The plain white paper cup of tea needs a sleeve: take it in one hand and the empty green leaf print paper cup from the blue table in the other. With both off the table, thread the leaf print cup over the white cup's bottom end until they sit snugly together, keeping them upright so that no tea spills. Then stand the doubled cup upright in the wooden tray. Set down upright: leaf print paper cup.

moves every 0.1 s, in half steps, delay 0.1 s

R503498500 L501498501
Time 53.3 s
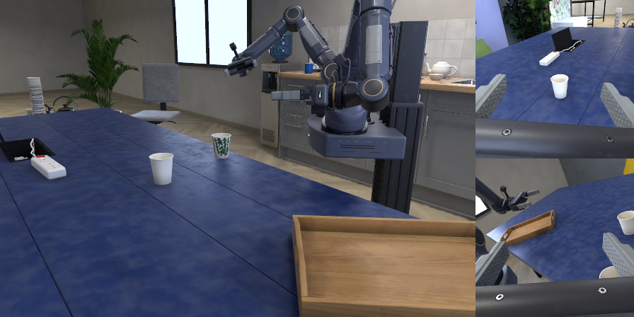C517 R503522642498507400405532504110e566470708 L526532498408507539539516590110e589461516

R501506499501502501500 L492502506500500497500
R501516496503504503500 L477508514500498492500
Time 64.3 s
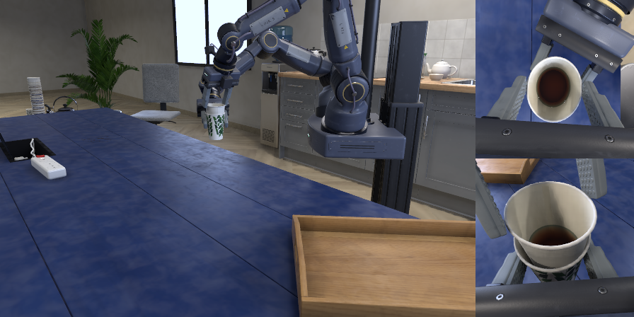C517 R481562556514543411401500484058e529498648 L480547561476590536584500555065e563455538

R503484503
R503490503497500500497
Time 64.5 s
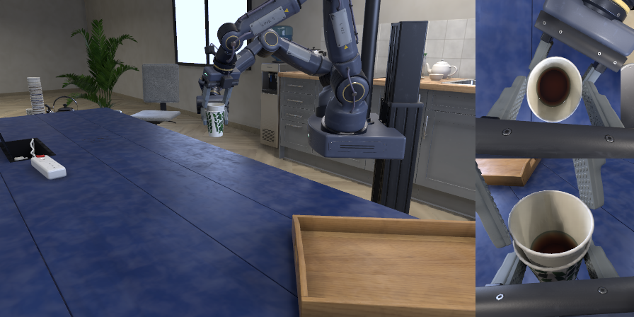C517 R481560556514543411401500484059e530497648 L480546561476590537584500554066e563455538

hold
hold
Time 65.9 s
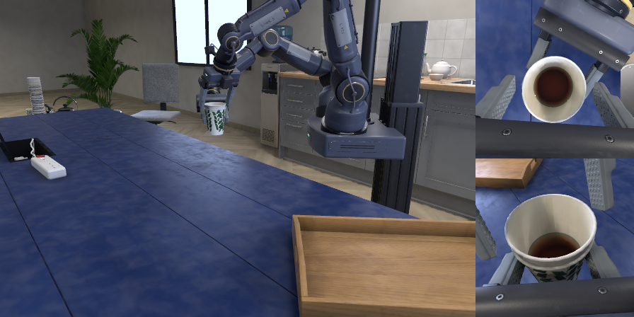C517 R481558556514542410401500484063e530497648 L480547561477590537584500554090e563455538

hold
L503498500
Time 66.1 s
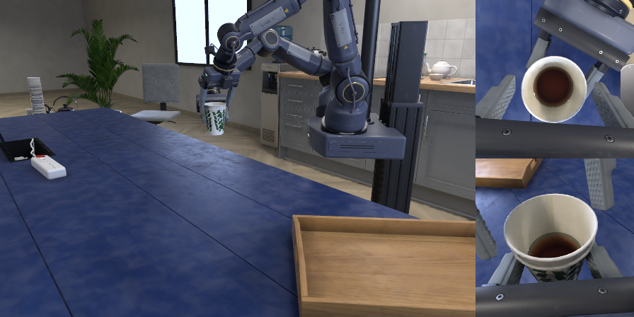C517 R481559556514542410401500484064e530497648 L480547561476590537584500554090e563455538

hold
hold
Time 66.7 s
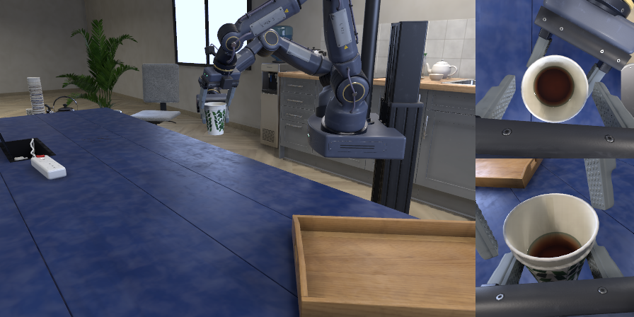C517 R481558556514542410401500484065e530497648 L480548561476590537584500554090e562456538

hold
hold
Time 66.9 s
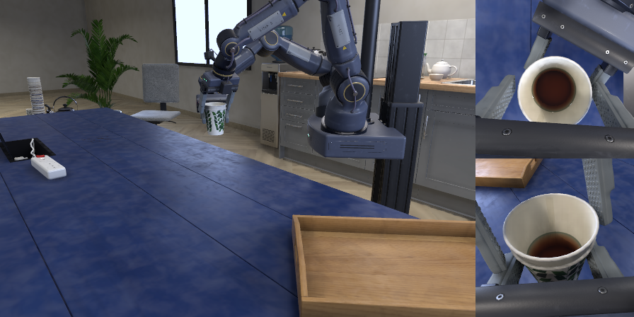C517 R481559556514542410401500484065e530497648 L480551561477590537584500554090e560457537

hold
L501500501500500500478
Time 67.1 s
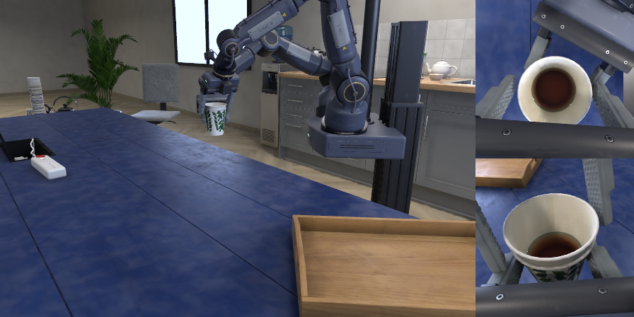C517 R481559556514542410401500484065e530497648 L480551561477590537584499554090e560457537

hold
hold
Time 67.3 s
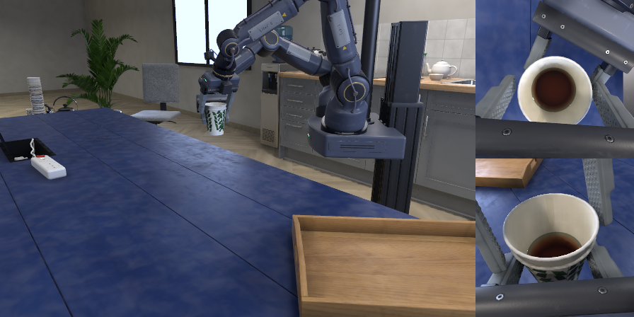C517 R481559556514542410401500484065e530497648 L480551561477590537584499554090e560457537

hold
R504496501
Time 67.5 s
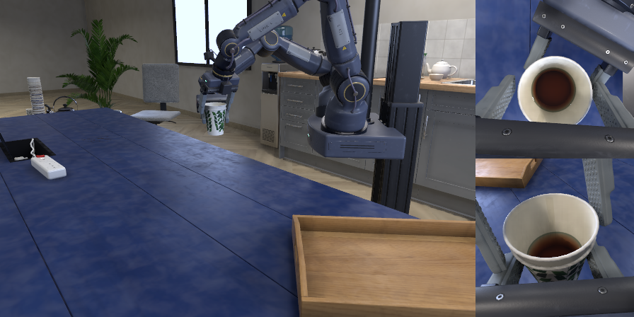C517 R481559556514542410401500484065e530497648 L480551561477590537584498554085e560457537

hold
hold
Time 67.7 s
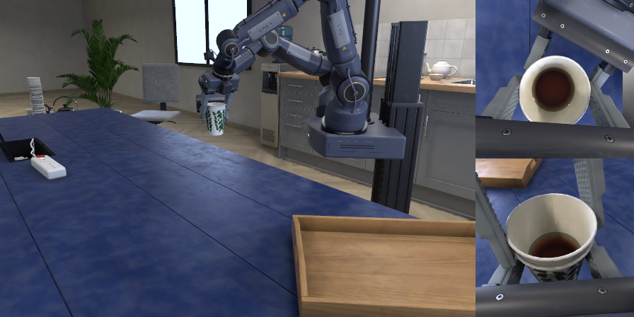C517 R481559556514542410401500484062e530497648 L480551561477590537584499554073e560457537

hold
L502500504499500501500
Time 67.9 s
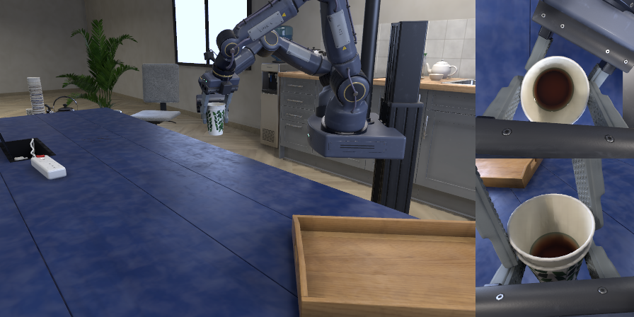C517 R481559556514542410401500484060e530497648 L480551561477590537584499554071e560457537

hold
R503496503500500500507 L500498503499500501497
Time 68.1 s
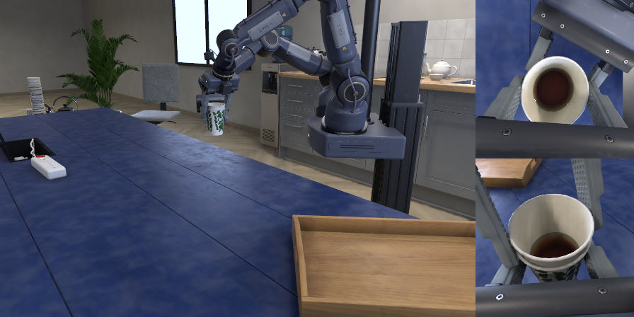C517 R481559556514542410401500484059e530497648 L480551561477590537584499554070e560457537

hold
hold
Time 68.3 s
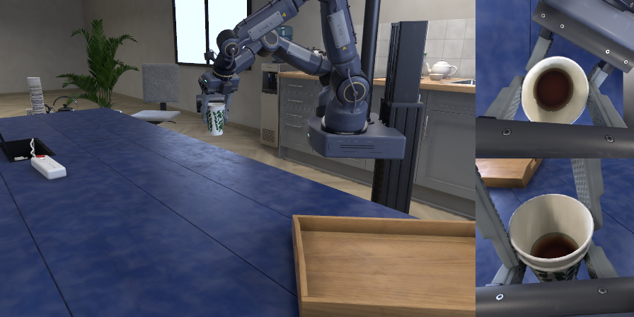C517 R481559556514542410401500484059e530497648 L480551561477590537584499554070e560457537

L501500501
hold
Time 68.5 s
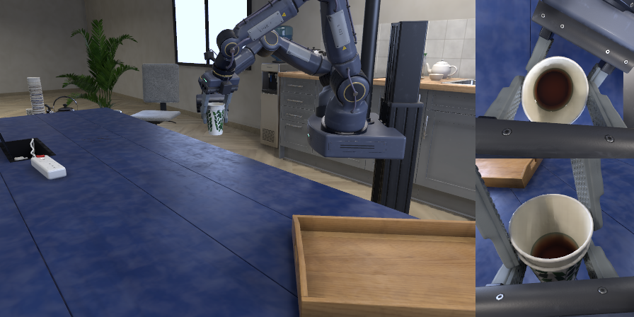C517 R481559556514542410401500484058e530497648 L480551561477590537584499554069e560457537

hold
R503496500500500500540
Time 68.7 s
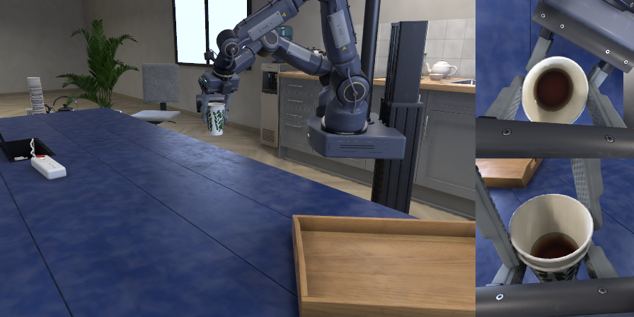C517 R481559556514542410401500484058e530497648 L480551561477590537584499554069e560457537

R503496500500500500540
R506496500500500500528
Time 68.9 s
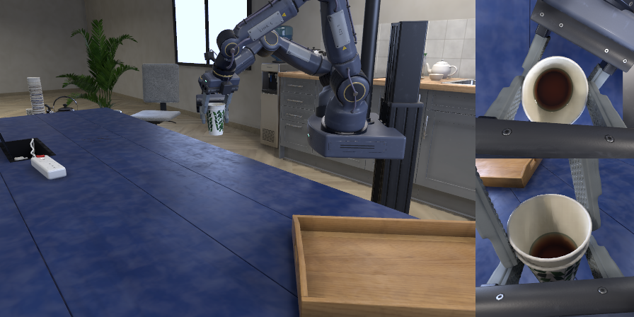C517 R481559556514542410401500484072e530497648 L480551561477590537584499554069e560457537

hold
hold
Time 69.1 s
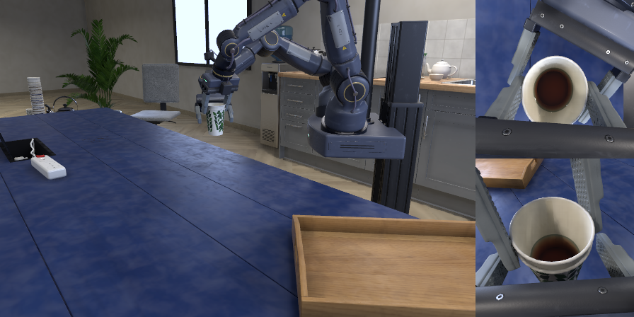C517 R481558556514542410401500484100e530496648 L480551561477590537584499554069e560457537

hold
hold
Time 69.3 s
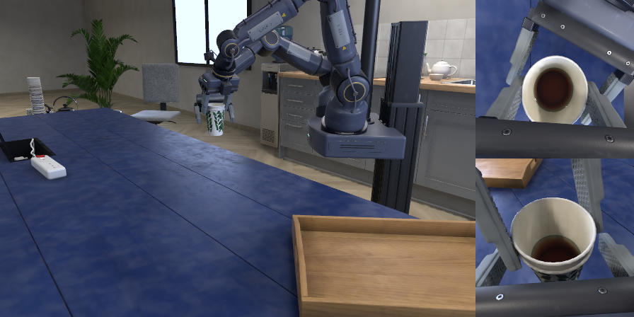C517 R481558556514542410401500484100e530496648 L480551561477590537584500554068e560457537

hold
R500492518
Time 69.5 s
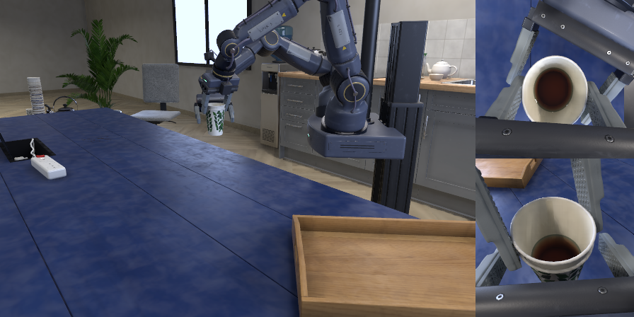C517 R481558556514542410401500484100e530496648 L480551561477590537584500554068e560457537

R496482540
R492468566e509472532 L507498493500496500500
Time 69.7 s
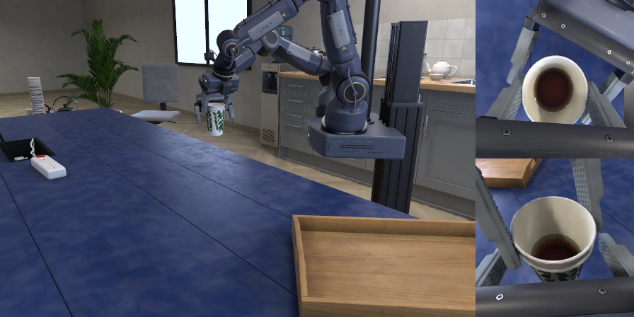C517 R481558557514542410401500484100e530496649 L480551561477590537584500554068e560457537

R493460582500502500500 L510498480500492500500
R495456592500514500500 L515498460500486500500
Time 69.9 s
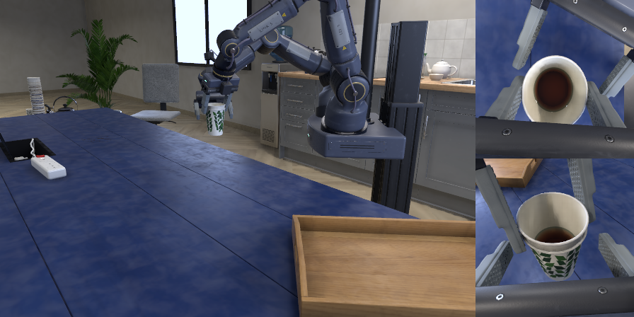C517 R480555563514542410401500485100e531493652 L480551561476590536583500555068e561457537

R502460593500526500500 L521498444500480500500
R511464586500530500500 L529498421500474500500
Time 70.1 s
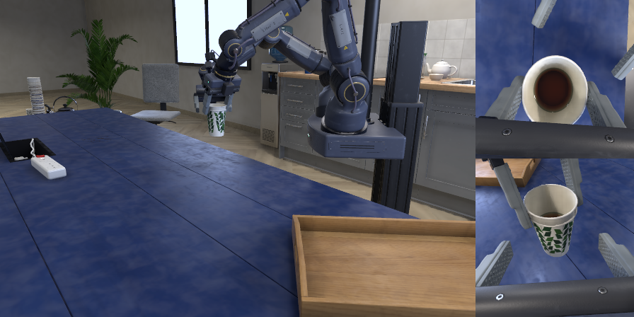C517 R479551573510542410401500489100e533487659 L481551557475590535581500559068e562456536

R518470573500526500500 L535500408500468500500
R515480552500518500500 L536502398500466500500
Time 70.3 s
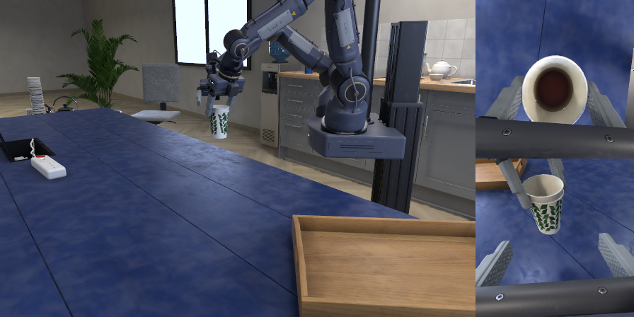C517 R480547582500542409400500500100e538480667 L484551549472590533575500566068e566455535

R512486535500512500500 L539502395500464500500
R508494515 L539500397500464500500
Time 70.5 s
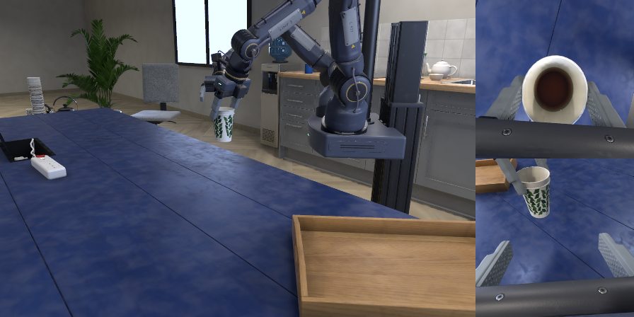C517 R481545588493542410400500508100e542475672 L488552538468590529566499575068e570454534

R502496507500502500500 L541500395497464500500
R501500501 L543502396497464500500
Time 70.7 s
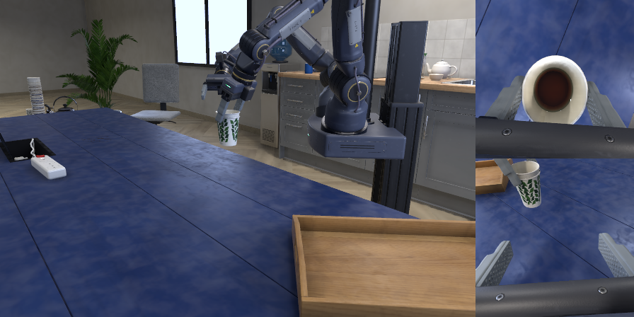C517 R482544590491542410401500510100e544474673 L492552527464590525555499583068e574454533

L544502397500464500500
L546500396500464500500
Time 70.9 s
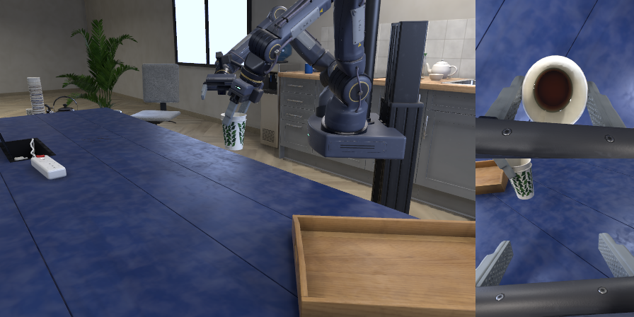C517 R482544590490542410401500511100e544474674 L496552516461590519544500590068e576453533

L547500397500464500500
R503498503 L547500400499464499500
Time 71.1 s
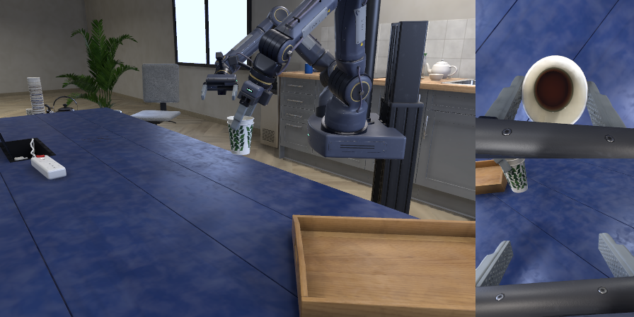C517 R482544590490542410401500511100e544474673 L501553505459590514532499595068e577453532

L550500400499464499500
L553500400500464500500
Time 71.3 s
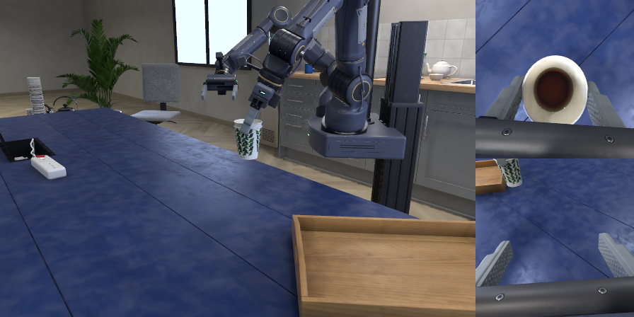C517 R482544590491542410401500510100e544474673 L506553494458590509519499598068e578454531

L554502401499464501500
L557502404499466501500
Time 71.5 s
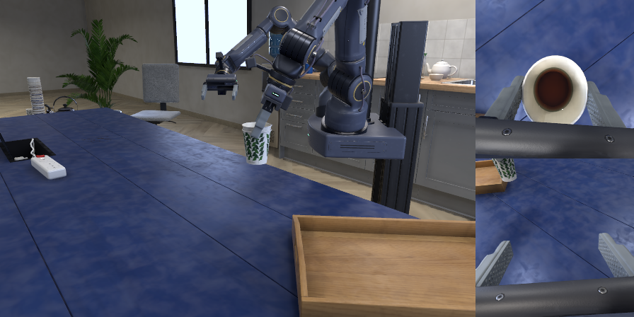C517 R482544590491542410401500510100e544474674 L511553483457590503506499600068e577454530

L559500405499466499500
L565500405499464499500
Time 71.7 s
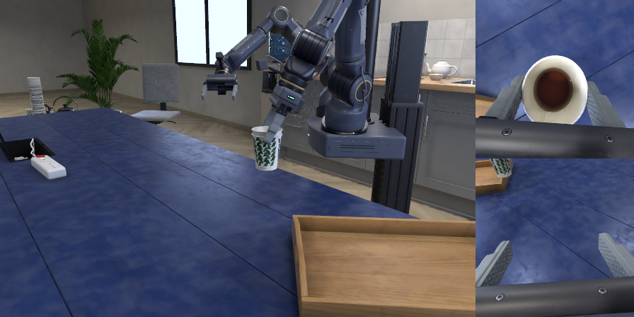C517 R482544590491542410401500510100e544474674 L517554473456590497493499600068e576455529

L566500406500464500500
L570500410500464500500
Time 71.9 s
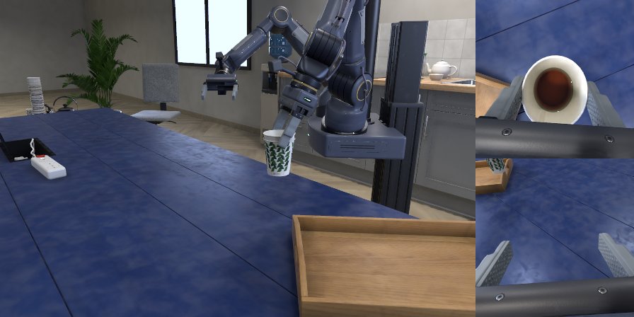C517 R482544590491542410401500510100e544474674 L523554462458590492480500598068e574457527

L574500416500464500500
L578502420497464500500
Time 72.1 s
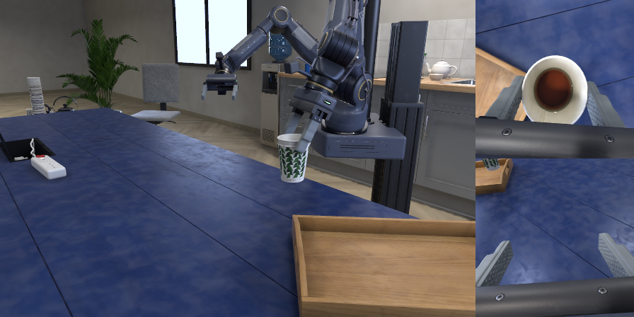C517 R482544590491542410401500511100e544474674 L531554453459590487467499594068e573458524

L581500425497464500500
L585500426500464500500
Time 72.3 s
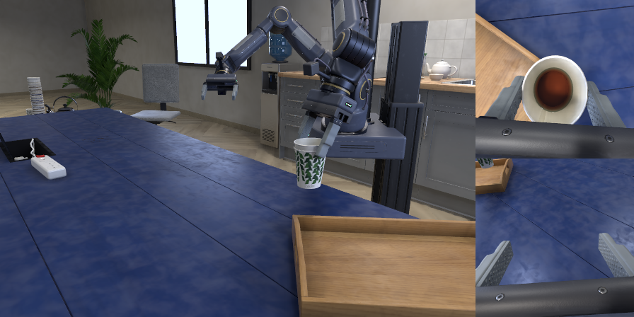C517 R482544590491542410401500510100e544474674 L539555444461590481455500589068e572460521

L587502428500464500500
L587506428499464499500
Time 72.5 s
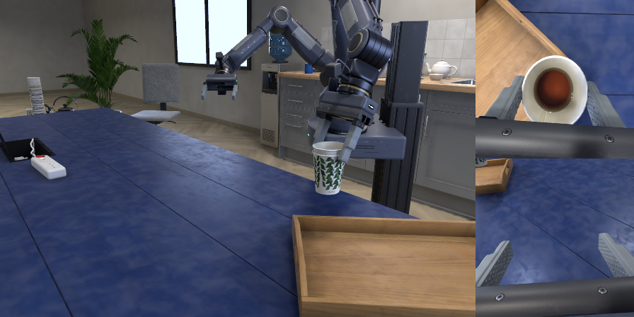C517 R482544590491542410401500510100e544474674 L548555436464590476443499582068e571463518

L584512431497466500500
L582530434499468501500
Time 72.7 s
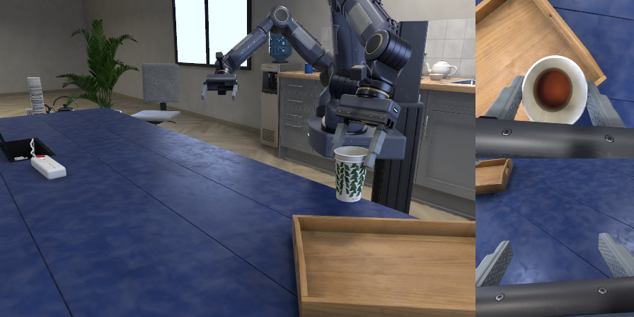C517 R482544590491542410401500510100e544474674 L557556428468590472433500574068e570466514

L574548442500472500500
L554562458500482500500
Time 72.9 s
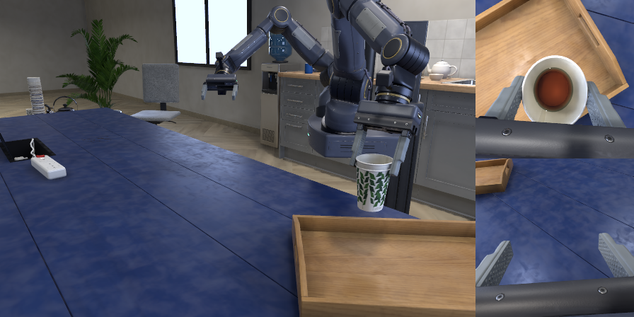C517 R482544590491542410401500510100e544474674 L566559421471590468424500565068e570471508

L537566471
L523568483
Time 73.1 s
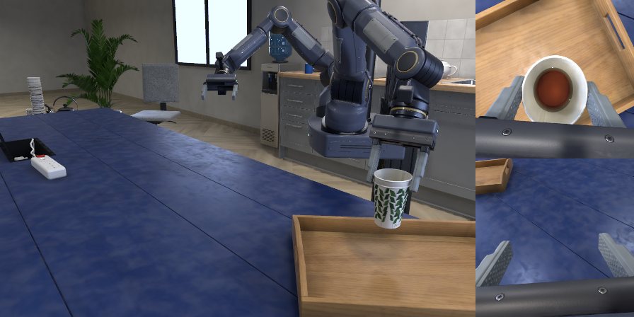C517 R482544590491542410401500510100e544474674 L572565416474590466420499560068e570476503

L512560492
L507550498
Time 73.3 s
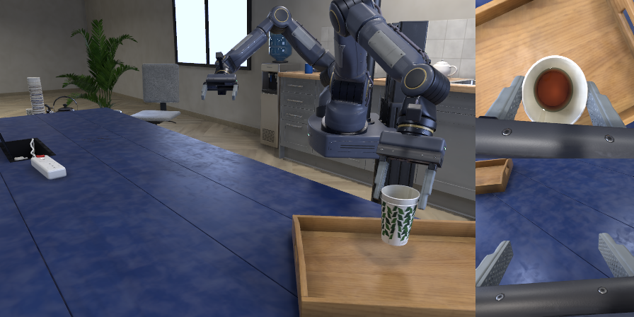C517 R482544590491542410401500510100e544474674 L574573413474590466419499559068e571481499

L504538501
L503528503
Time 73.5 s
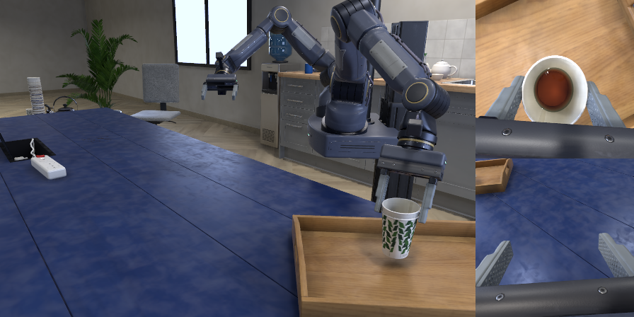C517 R482544590491542410401500510100e544474674 L575579413474590466419499559068e571484497

L501516501
L501508501
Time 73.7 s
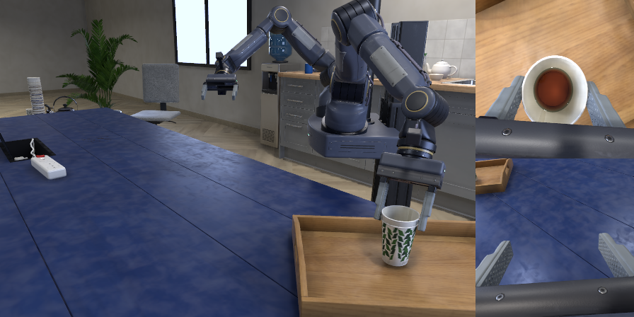C517 R482544590491542410401500510100e544474674 L575582413474590465419500559068e571486495

hold
hold
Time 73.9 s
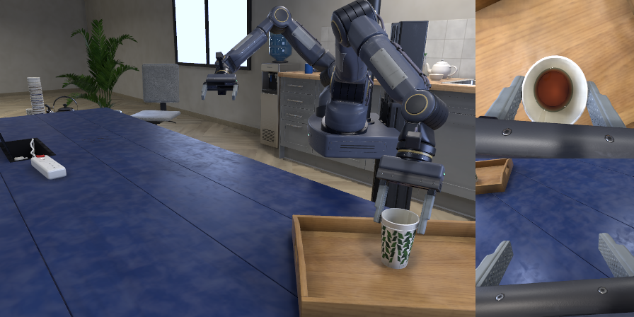C517 R482544590491542410401500510100e544474674 L575583413474590465419500559068e571486495

L501500501500500500540
L501500501500500500540
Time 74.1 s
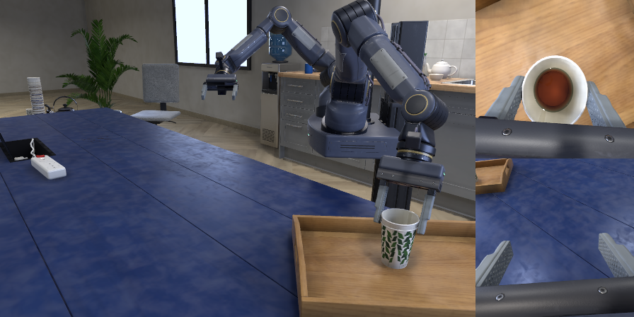C517 R482544590491542410401500510100e544474674 L575583413474590465419500559068e571486495

L501498501500500500540
L501498501500500500540
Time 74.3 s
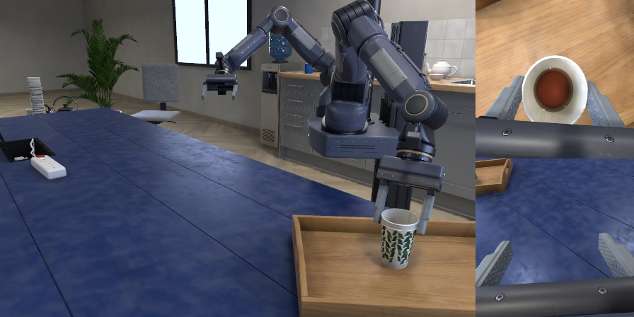C517 R482544590491542410401500510100e544474674 L575583413474590465419500559068e571486495

L501498501500500500532
hold
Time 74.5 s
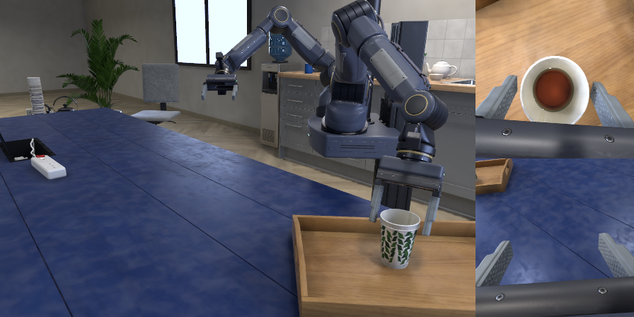C517 R482544590491542410401500510100e544474674 L575583413474590466419500559093e571486495

hold
hold
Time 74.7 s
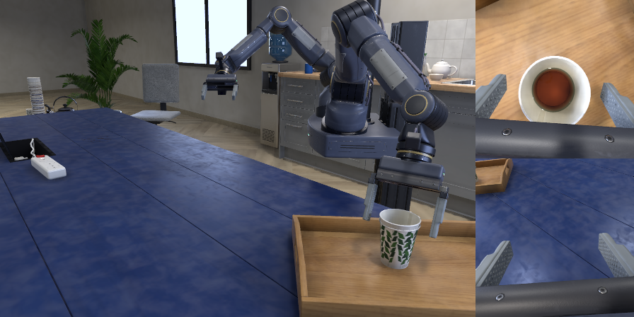C517 R482544590491542410401500510100e544474674 L575584413474590466419500559110e571486495

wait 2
L507484507
L512466514
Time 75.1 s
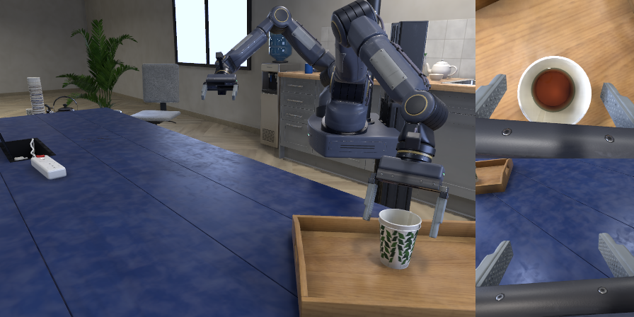C517 R482544590491542410401500510100e544474674 L575584413474590466419500559110e571486495

L517442520
L518424527
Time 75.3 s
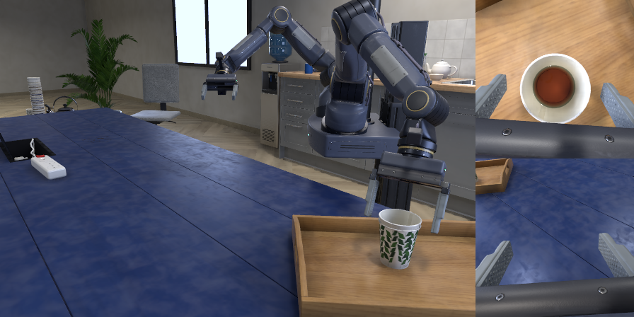C517 R482544590491542410401500510100e544474674 L576580414474590465419500559110e571484496

L523416529
L523412529
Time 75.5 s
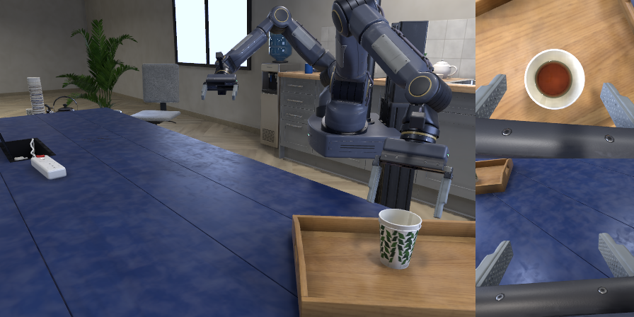C517 R482544590491542410401500510100e544474674 L578573416474590465419500559110e572479500

L520414526
L518416522500500500500
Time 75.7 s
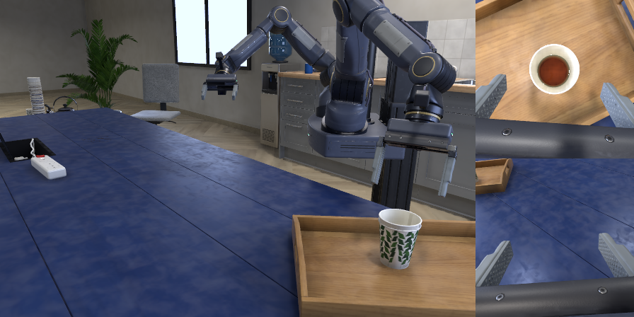C517 R482544590491542410401500510100e544474674 L580564420474590465419500559110e573473505

L514432518
L511456512
